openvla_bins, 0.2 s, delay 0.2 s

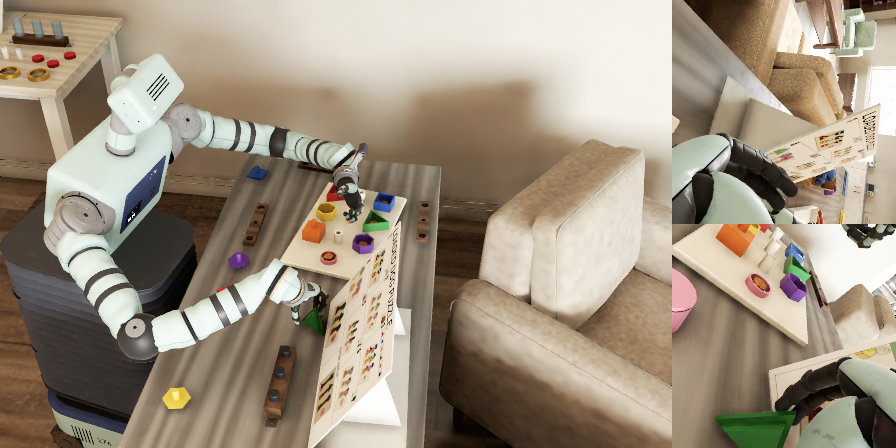R -64 203 1686, 0 78 62, 68 -46 58, 50, tips 13 8 105, 18 71 105, 3 71 105. L 22 -48 1745, -33 21 -92, -47 -88 -3, 33, tips 12 -17 105, 18 -62 106, 3 -62 105. Base. Camera 1260, 1 -78 -62

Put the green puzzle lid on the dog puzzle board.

123 131 123 128 128 128 158 128 128 128 128 128 128 128 128 128 128 128 128 128 128 128 102 128 128 128 128 128 128 128 128 128 128 128 128
